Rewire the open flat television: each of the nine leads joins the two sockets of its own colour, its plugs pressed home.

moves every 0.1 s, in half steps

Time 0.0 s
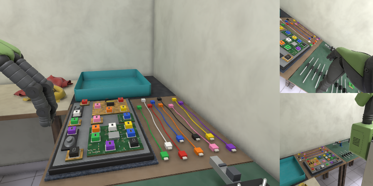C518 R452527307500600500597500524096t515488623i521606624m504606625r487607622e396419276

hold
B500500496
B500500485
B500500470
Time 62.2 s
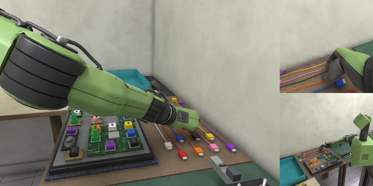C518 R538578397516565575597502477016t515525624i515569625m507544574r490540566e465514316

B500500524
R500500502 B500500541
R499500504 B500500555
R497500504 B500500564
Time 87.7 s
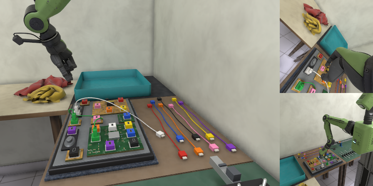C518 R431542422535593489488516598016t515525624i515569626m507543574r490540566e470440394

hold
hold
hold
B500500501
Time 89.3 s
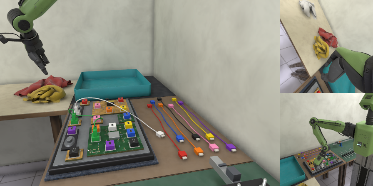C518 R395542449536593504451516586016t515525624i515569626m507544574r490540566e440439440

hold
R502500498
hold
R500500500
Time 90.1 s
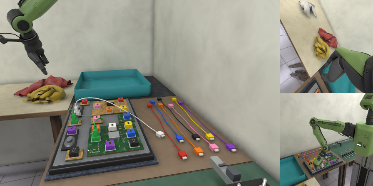C518 R395542449536593504450516585016t515525624i515569626m507544574r490540566e442441438

R564504481510538490500
R571502476510540488500
R574500472511540486500e547542427
R585496464512546480500e548548411
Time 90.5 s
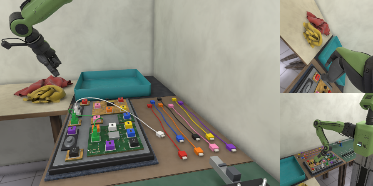C518 R409543445544590499478512597016t515525624i515569626m507544574r490540566e451449425

R597494454511552473500
R602492449509552469500
R602490449508548465500
R604492451507544463500
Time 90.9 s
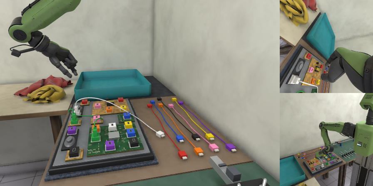C518 R433541433560578485520503598016t515525624i515569626m507544574r490540566e458458408

R606496454505542460500
R607500456501538460500
R609502458499534459500
R609504460495528460500
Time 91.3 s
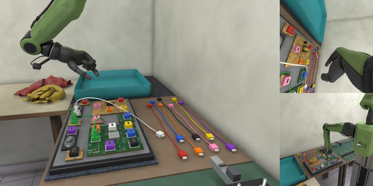C518 R456540422573559466547492588016t515525624i515569626m507544574r490540566e460463397

R608504462492526462500
R609502460494526464500
R609500458498526465500
R608494454502524466500
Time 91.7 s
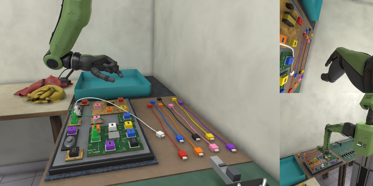C518 R477540414578539451559483579016t515525624i515569626m507544574r490540566e460466390

R606492454506524468500
R606500454506520477500
R605514456504514489500
R594540460501506506500
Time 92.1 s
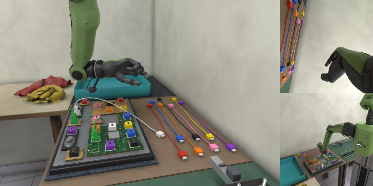C518 R503540402574525438567468567016t515525624i515569626m507544574r490540566e460469384

R577568469503498527500
R550592480505490543500
R526602490507486552500
R511598498512490549500
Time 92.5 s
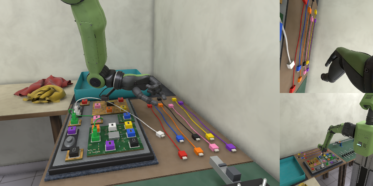C518 R515559397567546441571485569016t515525624i515569626m507544574r490540566e459471379

R504584501515496539500
R500562502516502527500
R500542500514506515500
R498526500509506508500
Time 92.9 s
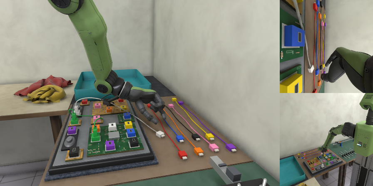C518 R515573397556563447573493568016t515525624i515569626m507544574r490540566e456477376

R498512502
R500504500
R500502500502500500500
hold
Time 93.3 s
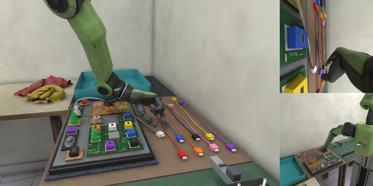C518 R515576397553566447575493566016t515525624i515569626m507544574r490540566e456479375

hold
R500508500504502503500
R500518500507502507500
R500528500508504510500
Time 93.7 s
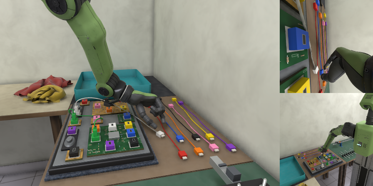C518 R515578397551569449575493565016t515525624i515569626m507544574r490540566e455480375

R502532500508504510500
R502530502507504507500
R500526500503504505500
R500522502502504502500
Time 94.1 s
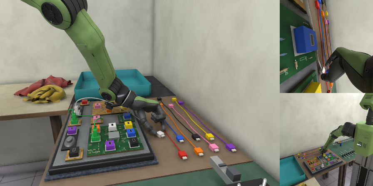C518 R515584397546574450578494563016t515525624i515569626m507544574r490540566e452486375

R500516500500502502500
R500508500
R500502498t503500500
Rt503507501i501491500
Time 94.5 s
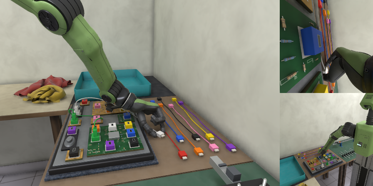C518 R514587397544574449579495562015t512526624i515569626m507544574r490540566e451489376

Rt503502500i500495499
Rt504511498i502488497m500500498r500500498
Rt504519495i503481494m500500497r500500497
Rt505521494i503482494m500500497
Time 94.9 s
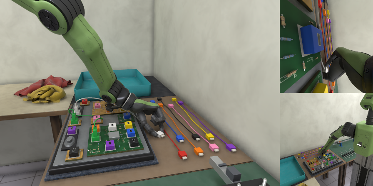C518 R515587397544574449579495562006t513531624i516562624m507544573r490540564e451488375

Rt504517495m500500497r500500497
Rm500500497r500500497
Rm500500497
Rm500500497r500500497
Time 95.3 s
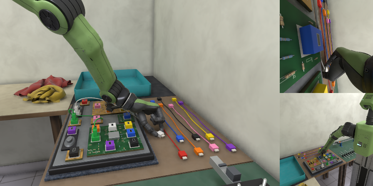C518 R515587397544574450579495562006t513532624i516561625m507544570r490540561e451488375

R500496500
R500484500m500500497r500501497e500484500
R502468500t503514496i502486496m500500497e498470502
R500460500t501508498i501492498r500501498e498462502
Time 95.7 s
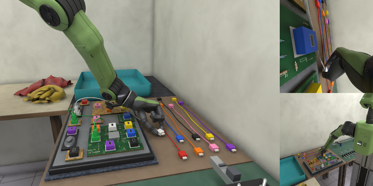C518 R515585397544574450579495562006t514532624i516561625m507544566r490541558e451485375

R498468500t501506498i501493498m500500497r500501498e500470500
Rm500501498r500501499e500486500
Rr500502499
Rr500501500
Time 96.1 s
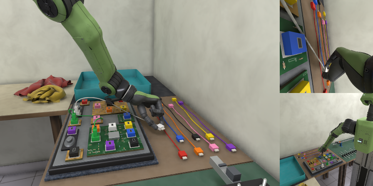C518 R515580397544574450579495562007t513530624i516561625m507545563r490543556e451481375

hold
hold
R496492501497488506500
R492486501491474515500
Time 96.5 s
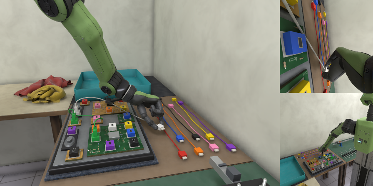C518 R514579397544575450577497564007t513530624i516561625m507545563r490543556e452479375

R484484497486462524500
R478486496485456530500
R482494499489460537500
R488506500495466540500t500509498i501492498
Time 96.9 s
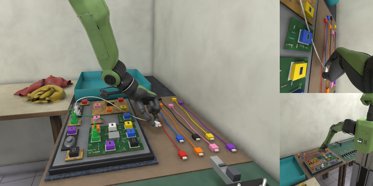C518 R511577397542579456553518583007t513530624i516561625m507545563r490543556e458467374

R496506501501472541500
R498502500507478542500t500507498i501493498
R494492497508480544500
R489482494509478542500
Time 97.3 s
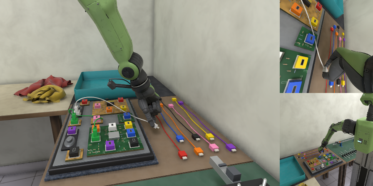C518 R509578397523591465529528591007t513531624i516561625m507545563r490543556e458465375

R481474495509474542500
R471468493511472543500t501509498i501491497
R463468491515472541500t502511498i502489497
R459472493524474539500t502513497i502488496
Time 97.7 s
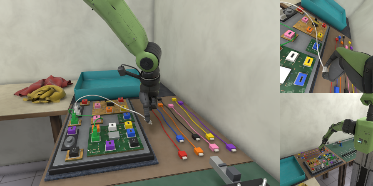C518 R503572396500597475501525597007t513531624i516561625m507545563r490543556e458467374

R457476492530482536500t502515496i502486495
R452476494533488532500t502516495i502484494
R442474494523486532500t502517495
R434472496511480530500i503484494
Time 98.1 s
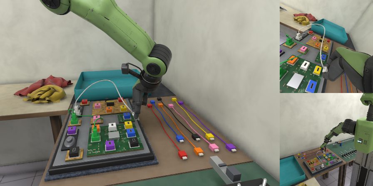C518 R492567396478597494486503599006t512531624i516561625m507545563r490543556e453477373

R443482498502482523500
R460496497502490514500t502514496i502486495
R476502498501498508500t503512496i502488496
R488504498t502506498i501494498r500500499
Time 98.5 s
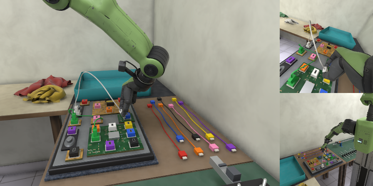C518 R483565395467594493477499597006t512531624i516561625m507545563r490543556e454475372

R494504499500502502500
hold
hold
hold
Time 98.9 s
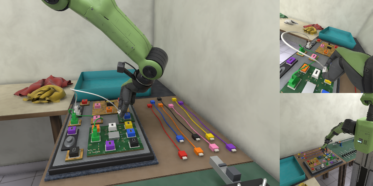C518 R482565395466594493478499598007t513531624i516561625m507545563r490543555e454475371

hold
hold
R478506498495502507500
R456512496490504512500
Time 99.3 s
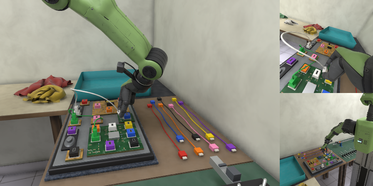C518 R480566395464593492478500598007t513531624i516561625m507545563r490543555e454474371

R455516492492504511500
R465516492497502506500
R478514496
R490510498500500498500
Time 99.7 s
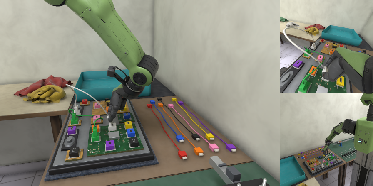C518 R473569393459590489480503598007t513531624i516561625m507545563r490543555e454473368

R498508500
R498504500500500498500
R500502502500500498500
R502502500
